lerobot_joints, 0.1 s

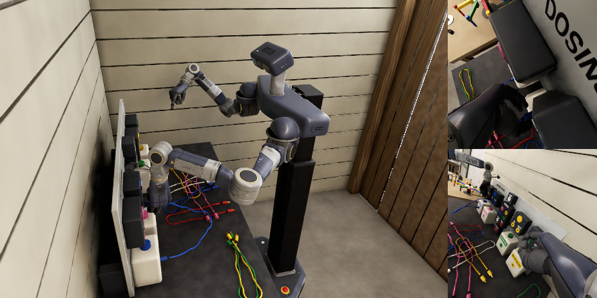R joints 82 69 -38 80 105 -103 -35, 406 -426 334, 12 32 -94, 76 58 29, 0, tips 33 78 94, 29 110 121, 6 41 64, -10 38 59, -22 37 54. L joints 41 91 -79 70 83 -94 130, 596 237 237, 23 -59 -78, 8 -78 62, 24, tips 15 -25 125, 24 -64 125, 6 -64 125, -10 -40 66, -22 -39 60. Torso joints 606. Base. Camera 567 1184 1014, -22 -83 -51, -97 24 2
{"right_j1.pos": 82.2, "right_j2.pos": 68.8, "right_j3.pos": -37.9, "right_j4.pos": 80.4, "right_j5.pos": 104.8, "right_j6.pos": -103.1, "right_j7.pos": -35.5, "right_grip.pos": 0, "right_thumb_x.pos": 32.6, "right_thumb_y.pos": 78.3, "right_thumb_z.pos": 94.3, "right_index_x.pos": 29.1, "right_index_y.pos": 109.7, "right_index_z.pos": 121.4, "right_middle_x.pos": 5.7, "right_middle_y.pos": 40.6, "right_middle_z.pos": 63.7, "right_ring_x.pos": -9.8, "right_ring_y.pos": 37.9, "right_ring_z.pos": 58.7, "right_little_x.pos": -22.1, "right_little_y.pos": 37.3, "right_little_z.pos": 54.3, "left_j1.pos": 41.3, "left_j2.pos": 91.2, "left_j3.pos": -78.7, "left_j4.pos": 70.2, "left_j5.pos": 83.3, "left_j6.pos": -94.3, "left_j7.pos": 129.7, "left_grip.pos": 25, "left_thumb_x.pos": 15.4, "left_thumb_y.pos": -25.4, "left_thumb_z.pos": 125.1, "left_index_x.pos": 24.2, "left_index_y.pos": -64.2, "left_index_z.pos": 125.0, "left_middle_x.pos": 6.0, "left_middle_y.pos": -64.2, "left_middle_z.pos": 125.3, "left_ring_x.pos": -9.8, "left_ring_y.pos": -40.3, "left_ring_z.pos": 65.7, "left_little_x.pos": -21.7, "left_little_y.pos": -39.1, "left_little_z.pos": 59.6, "t1.pos": 605.6, "forward.pos": 0.0, "left.pos": 0.0, "turn_left.pos": 0.0}

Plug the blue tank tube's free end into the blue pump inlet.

{"right_j1.pos": 82.3, "right_j2.pos": 68.8, "right_j3.pos": -37.8, "right_j4.pos": 80.7, "right_j5.pos": 104.8, "right_j6.pos": -103.1, "right_j7.pos": -35.3, "right_grip.pos": 0, "right_thumb_x.pos": 32.5, "right_thumb_y.pos": 78.6, "right_thumb_z.pos": 94.9, "right_index_x.pos": 29.1, "right_index_y.pos": 109.7, "right_index_z.pos": 121.4, "right_middle_x.pos": 5.7, "right_middle_y.pos": 40.6, "right_middle_z.pos": 63.6, "right_ring_x.pos": -9.8, "right_ring_y.pos": 37.9, "right_ring_z.pos": 58.7, "right_little_x.pos": -22.0, "right_little_y.pos": 37.3, "right_little_z.pos": 54.2, "left_j1.pos": 45.5, "left_j2.pos": 91.2, "left_j3.pos": -77.7, "left_j4.pos": 77.5, "left_j5.pos": 82.3, "left_j6.pos": -93.8, "left_j7.pos": 133.1, "left_grip.pos": 36, "left_thumb_x.pos": 14.4, "left_thumb_y.pos": -18.4, "left_thumb_z.pos": 126.1, "left_index_x.pos": 24.2, "left_index_y.pos": -64.3, "left_index_z.pos": 125.0, "left_middle_x.pos": 5.9, "left_middle_y.pos": -64.6, "left_middle_z.pos": 125.4, "left_ring_x.pos": -9.8, "left_ring_y.pos": -40.4, "left_ring_z.pos": 66.1, "left_little_x.pos": -21.6, "left_little_y.pos": -39.1, "left_little_z.pos": 60.0, "t1.pos": 605.5, "forward.pos": 0.0, "left.pos": -0.1, "turn_left.pos": -0.1}
